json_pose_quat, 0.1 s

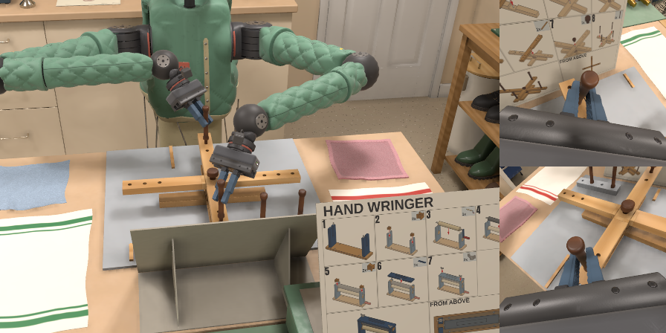R 638 1 159, 57 54 -62, 68 -73 0, 13. L 1009 2 159, 65 -44 -63, -56 -83 0, 13. Base. Camera 2182 -135 1060, -81 14 -56, 15 99 3
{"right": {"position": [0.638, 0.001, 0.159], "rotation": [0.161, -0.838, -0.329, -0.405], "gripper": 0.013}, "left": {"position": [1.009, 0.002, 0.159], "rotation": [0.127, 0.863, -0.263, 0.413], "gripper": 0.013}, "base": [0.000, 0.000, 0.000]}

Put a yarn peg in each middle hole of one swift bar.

{"right": {"position": [0.637, 0.002, 0.152], "rotation": [0.161, -0.837, -0.329, -0.406], "gripper": 0.000}, "left": {"position": [1.009, 0.002, 0.153], "gripper": 0.000}}
